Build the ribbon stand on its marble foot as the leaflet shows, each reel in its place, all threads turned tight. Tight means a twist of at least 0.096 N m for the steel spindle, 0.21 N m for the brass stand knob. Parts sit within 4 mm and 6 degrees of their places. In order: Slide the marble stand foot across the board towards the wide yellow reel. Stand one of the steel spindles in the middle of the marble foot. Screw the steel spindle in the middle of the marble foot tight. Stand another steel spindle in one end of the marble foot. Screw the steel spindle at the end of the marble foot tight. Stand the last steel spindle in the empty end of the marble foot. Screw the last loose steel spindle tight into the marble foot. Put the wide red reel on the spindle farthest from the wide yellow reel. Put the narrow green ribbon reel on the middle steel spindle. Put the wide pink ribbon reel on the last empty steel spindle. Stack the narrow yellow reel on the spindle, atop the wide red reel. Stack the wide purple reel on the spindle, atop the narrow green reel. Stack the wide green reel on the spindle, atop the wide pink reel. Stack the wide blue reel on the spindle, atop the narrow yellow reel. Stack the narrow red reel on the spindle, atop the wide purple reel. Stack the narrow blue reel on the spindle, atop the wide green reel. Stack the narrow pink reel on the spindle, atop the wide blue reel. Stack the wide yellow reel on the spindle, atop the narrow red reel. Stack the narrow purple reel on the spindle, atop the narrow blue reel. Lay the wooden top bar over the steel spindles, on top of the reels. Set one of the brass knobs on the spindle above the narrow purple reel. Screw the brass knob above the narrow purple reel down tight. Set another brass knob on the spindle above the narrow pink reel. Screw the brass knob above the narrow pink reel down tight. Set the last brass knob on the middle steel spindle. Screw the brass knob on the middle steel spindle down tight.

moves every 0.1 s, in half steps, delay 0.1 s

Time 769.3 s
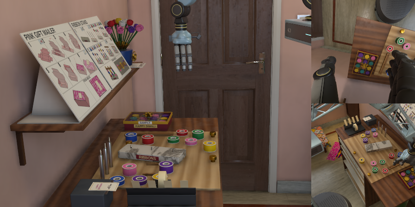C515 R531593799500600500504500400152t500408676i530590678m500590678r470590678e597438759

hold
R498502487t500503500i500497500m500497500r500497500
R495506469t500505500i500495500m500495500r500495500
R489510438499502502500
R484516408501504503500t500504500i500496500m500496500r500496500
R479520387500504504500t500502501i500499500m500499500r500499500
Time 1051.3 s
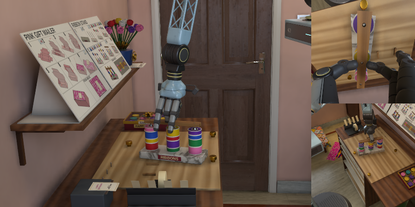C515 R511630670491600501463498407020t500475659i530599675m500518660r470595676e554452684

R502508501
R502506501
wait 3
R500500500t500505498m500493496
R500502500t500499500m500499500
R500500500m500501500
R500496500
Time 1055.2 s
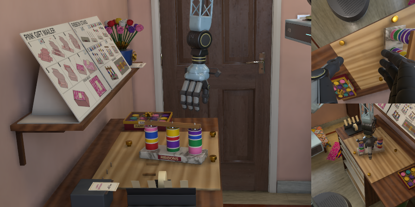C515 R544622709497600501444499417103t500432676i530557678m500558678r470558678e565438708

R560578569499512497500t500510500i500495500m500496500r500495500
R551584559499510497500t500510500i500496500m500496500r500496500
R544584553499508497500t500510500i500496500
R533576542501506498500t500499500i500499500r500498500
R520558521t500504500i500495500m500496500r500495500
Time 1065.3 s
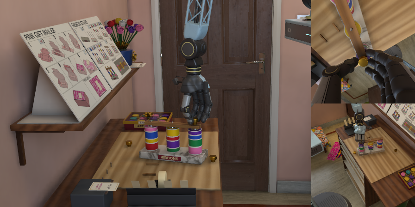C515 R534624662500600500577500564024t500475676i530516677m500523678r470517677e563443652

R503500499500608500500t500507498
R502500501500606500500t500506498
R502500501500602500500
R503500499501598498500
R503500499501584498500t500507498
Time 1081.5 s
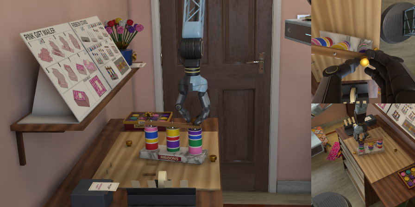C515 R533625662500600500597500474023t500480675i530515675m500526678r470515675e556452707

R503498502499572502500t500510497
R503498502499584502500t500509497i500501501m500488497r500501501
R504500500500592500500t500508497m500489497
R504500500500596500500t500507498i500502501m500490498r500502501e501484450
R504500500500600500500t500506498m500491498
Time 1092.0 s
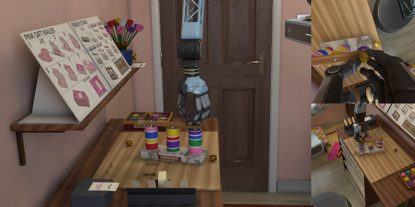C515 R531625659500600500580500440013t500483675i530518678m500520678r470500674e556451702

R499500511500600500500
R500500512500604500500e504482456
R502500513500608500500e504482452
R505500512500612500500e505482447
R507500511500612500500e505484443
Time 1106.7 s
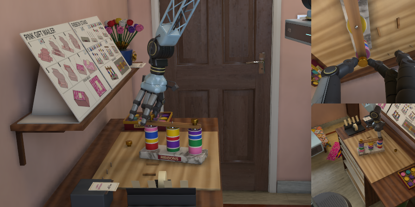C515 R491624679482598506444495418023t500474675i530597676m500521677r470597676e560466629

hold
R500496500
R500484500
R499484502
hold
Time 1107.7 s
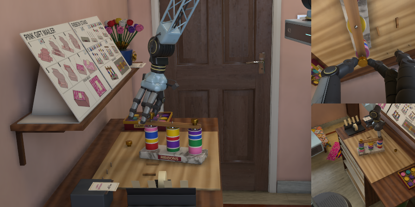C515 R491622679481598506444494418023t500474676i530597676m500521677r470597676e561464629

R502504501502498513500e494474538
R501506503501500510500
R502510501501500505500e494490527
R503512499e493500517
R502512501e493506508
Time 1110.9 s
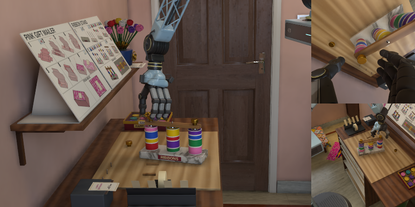C515 R491621679490598484560494420093t500435676i530553678m500551678r470554678e555461649

R498490499505432499500t500510500i500488500m500489500r500488500
R498492499505432499500t500511500i500488500m500489500r500488500
R497492498505434499500t500510500i500490500m500495500r500489500
R498492499505432499500t500510500i500495500m500495500r500495500
R498492499506432501500t500511500i500496500m500496500r500496500
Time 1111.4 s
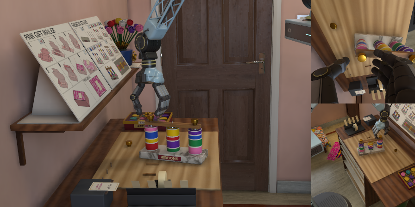C515 R490619679501599486596495471065t500449676i530537678m500538678r470536678e554462650

R498492499506432501500t500512500i500498500
R499492497505432503500t500501500m500499500
R499492497505432503500t500504499i500496499m500496499r500497499
R500492500505432503500t500502500i500499500m500499500r500499500
R500492500504432505500t500505500r500501500
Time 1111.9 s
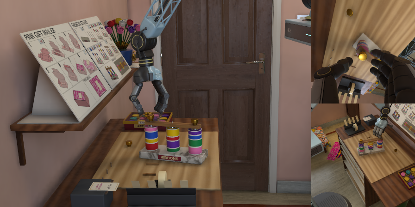C515 R490617679505600493594497534051t500458676i530533678m500533678r470533678e554461650

R498492499504432505500t500505500i500502500r500501500e504480516
R499492497504432505500i500499500m500499500r500499500e505480515
R501492498501432505500t500501500i500501500m500501500r500501500e507486500
R503492499501432505500t500501500e508490486
R502494501501432505500r500501500e507490492
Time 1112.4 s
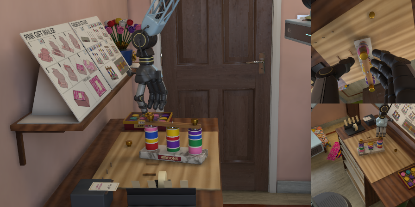C515 R490615679503600499555499583047t500463676i530533678m500533678r470534678e556457652

R500496500500430504500e504492498
R502500501501430503500
R500502500501432503500e500498504
R500506500500434500500e498504503
R503508499500442500500e498504503
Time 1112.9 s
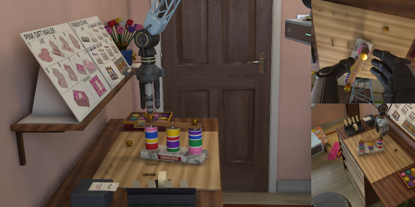C515 R490615679500600500495500600047t500463676i530534678m500534678r470534678e556455652

R502510501500452500500e498506499
R502520501500470500500e492516498
R501532498500486500500e487524502
R500538500500494500500e485528505
R499532502
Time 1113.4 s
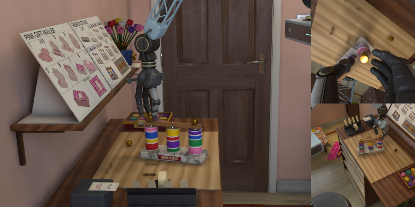C515 R490621679500600500464500593047t500463676i530534678m500534678r470534678e555458652

R502518501
hold
R500500500
hold
Rt500501500i500499500m500499500r500499500
Rt500505500i500495500m500495500r500495500
Rt500508500i500492500m500492500r500492500
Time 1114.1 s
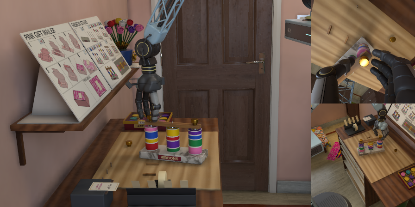C515 R490624679500600500464500593047t500464676i530534678m500534678r470534678e553461652

Rt500511500i500490500m500489500r500489500
Rt500508500i500494500m500494500r500493500
Rt500504499i500499500m500498500r500499500
Rt500509496i500497498m500495498r500497498
Rt500516493i500493497m500491496r500493497
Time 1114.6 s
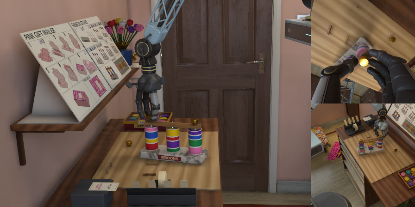C515 R490624679500600500464500593029t500474676i530524678m500526678r470524678e553461652

Rt500516493i500492497m500490496
R500498500t500516494i500492498m500487496r500492498
R499498502500504500500t500514495m500485496
R499498502500522500500i500496500m500484496
R498498503500546500500t500514495i500497500m500483496r500497500
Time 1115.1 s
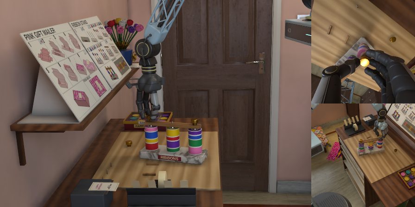C515 R490624679500600500465500594023t500480673i530515674m500527678r470515675e553461652

R496498502500572500500
R496498502500590500500t500513496
R496500502500596500500i500500501m500484496
R497500505499598502500t500511496i500501501m500485496r500501501
R497500505499596502500t500509497i500502501r500502501
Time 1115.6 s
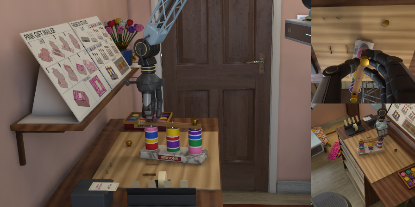C515 R490624679501600500528499596023t500480674i530512675m500527679r470512675e554466643

R499500506500594500500t500508497i500502501m500488497r500503501e506532453
R498500503500592500500t500507498i500503501
R498500503500592500500t500506498r500503501
R500500504500592500500t500505498i500502501
R500502504500590500500t500506498r500501501
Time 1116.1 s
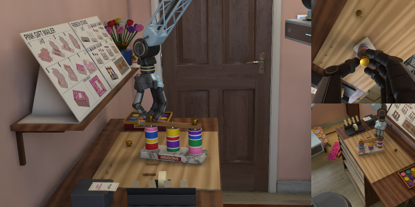C515 R489624679500600500591500541024t500479675i530515676m500526679r470515676e556473632

R500500504500588500500
R500500504500586500500
R500502504500586500500
R502500504500588500500t500505498
R502500504500588500500t500505499
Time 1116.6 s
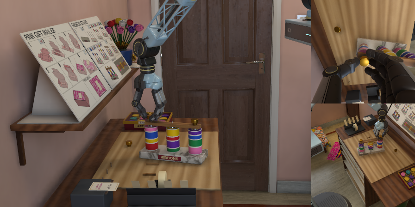C515 R489624680500600500592500462024t500479675i530516677m500526679r470516677e558479625

R502500504500586500500
R501500503500586500500
R502502504500586500500m500490497r500501500
R503502502500586500500t500504499i500501500m500490498
R502500501500588500500m500491498
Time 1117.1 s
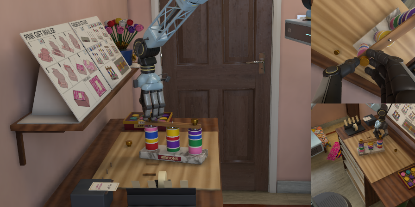C515 R489624680500600500537500407024t500479675i530516677m500526679r470516677e559485620

R502500501500588500500
R502502501500586500500m500490497
R502502501498584499500t500503499
R503500499498584499500
R503500499500584500500
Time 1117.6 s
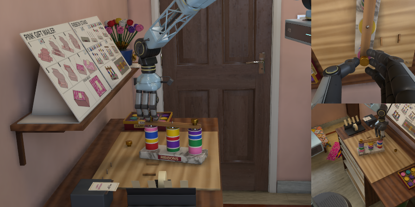C515 R490624681500600500459500409024t500479675i530517677m500526679r470517677e561489616

R503502499500584500500
R501502498500584500500
R500500500500584500500
R501500498500584500500
R501500498500584500500t500505498e504520489
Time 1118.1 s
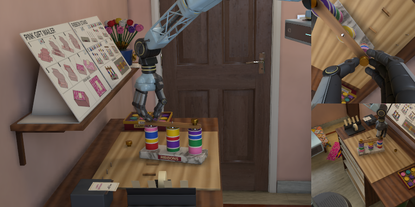C515 R490624680500600500407500464024t500478675i530517677m500526679r470517677e562493613

R501502498500582500500
R501502498500582500500t500506498e505526487
R501500498500574500500i500499500e505528487
R500500500500562500500m500490497r500499500
R498500499500538500500
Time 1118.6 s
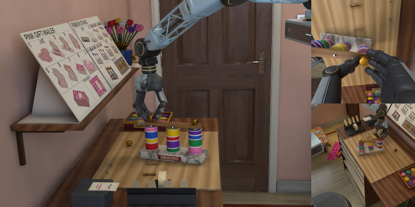C515 R491624680501600500407500536024t500478675i530517677m500525679r470517677e564498610

R500500500
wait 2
Rt500504499m500494499
R500498500t500501500m500499500
Rt500499500i500501500m500501500r500501500
R500500500500494500500
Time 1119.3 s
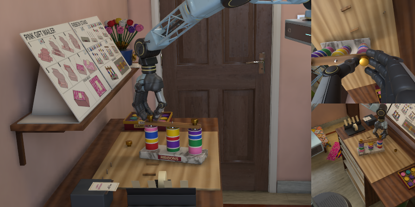C515 R491624680501600500414500551025t500478675i530516677m500526679r470516677e564499609

R499500502500480500500t500499500i500502500m500501500r500502500
R501500503500464500500t500499500i500502500r500502500
R501500503500444500500t500496500i500505500m500504500r500505500e496476511
R502500501500426500500t500491500i500510501m500506499r500510501
R499498502500418500500t500490500i500512501m500507499r500512501
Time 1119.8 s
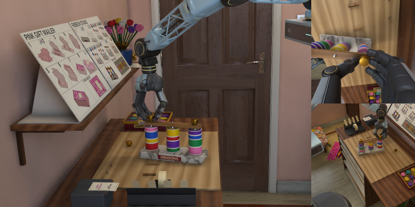C515 R491624680501600500404500527029t500475676i530519677m500528679r470519677e563497610

R501500503500418500500t500493500m500504499
R498500503500418500500m500501499r500506500
R500500504500416500500i500503500m500498500
R499500502500416500500r500501500
R500500500500416500500
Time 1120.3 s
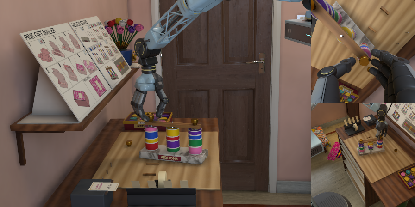C515 R490624680500600500412500453044t500466676i530531678m500533678r470532678e562492613

R497500501500414500500e494492510
R499500502500414500500
R499500502500414500500
R497500501500414500500
R497500501500416500500
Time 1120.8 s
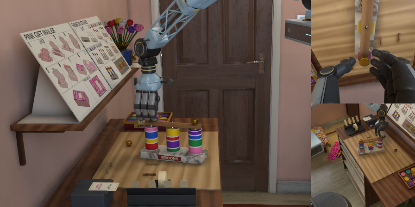C515 R490624681500600500471500404042t500466676i530532678m500532678r470532678e561489616

R498500499500416500500
R497498501500414500500
R498498499500414500500
R498500499500414500500
R498500499500414500500
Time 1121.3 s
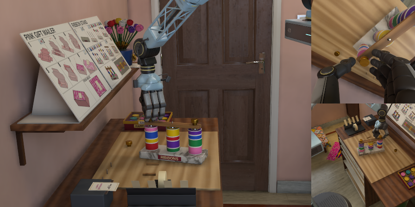C515 R489624680500600500548500412042t500466676i530532678m500532678r470532678e559484620

R500500500500416500500
R500498500500416500500
R499498497500414500500
R499500497500412500500
R501500498500412500500
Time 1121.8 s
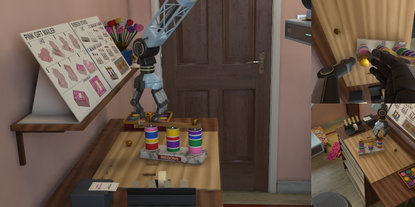C515 R489624680501600500596499472042t500466676i530532678m500532678r470532678e558479625

R499500497500410500500
R501498498500410500500
R501500498500412500500
R501498498499412502500
R503500499500410500500
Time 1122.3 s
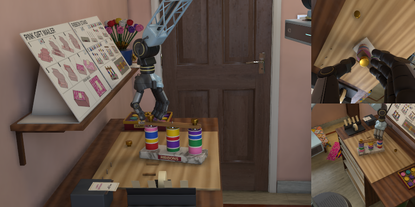C515 R489624679500600500586499552042t500466676i530532678m500532678r470532678e556473632

R503498499500408500500
R503500499500408500500
R503500499500406500500
R502498501500408500500
R502498501500422500500
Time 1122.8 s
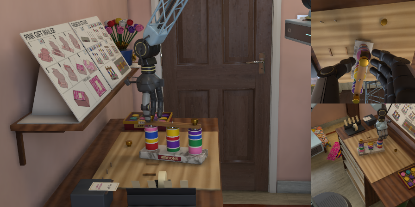C515 R490624679500600500518500598042t500466676i530532678m500532678r470532678e555466642

R503500499498442499500
R500500500498470499500
hold
R500500500500500500500
hold
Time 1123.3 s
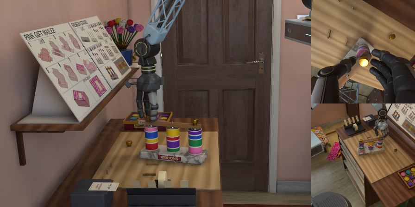C515 R490624679500600500474500597042t500466676i530532678m500532678r470532678e554463648

Rt500502500i500498500m500498500r500499500
Rt500505500i500495500m500494500r500495500
Rt500509500i500492500m500491500r500492500
Rt500511500i500490500m500494500r500490500
Rt500505500i500495500m500499500r500496500
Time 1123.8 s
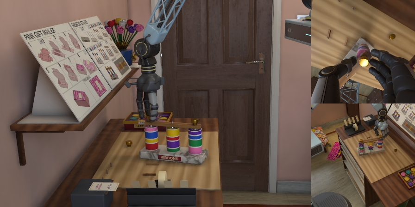C515 R490624679500600500474500597033t500470676i530528678m500527678r470528678e554463648

Rt500505500i500495500r500496500
Rt500503499i500499500m500496499r500499500
Rt500510497i500496499m500492498r500496499
R500500500500504500500t500515494i500494498m500488497r500493498
R500500500500524500500r500494498
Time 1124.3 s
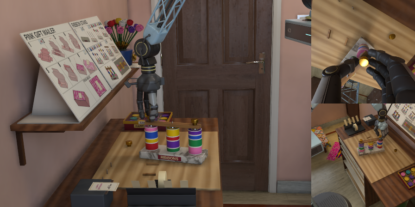C515 R490624679500600500474500597025t500477676i530521678m500526678r470521678e554463648

R499498502500548500500i500495499m500487497r500495499
R499498502500572500500t500511497i500498500r500498500
R499500502500590500500t500509497m500488497r500500501
R499500502500596500500t500508497i500501500m500490497r500501500
R498500503500594500500t500507498i500502501m500491498r500502501e508532449
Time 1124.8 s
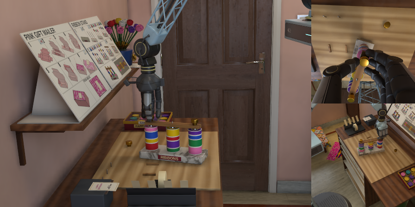C515 R490624679500600500524500597024t500479675i530515676m500526679r470515676e555467641

R498500503500592500500t500505498i500503500m500492498r500503500
R499500502500590500500
R501500503500590500500t500504498i500502500r500502500
R501500503500590500500m500491498
R501500503500590500500t500507497i500500501r500499500
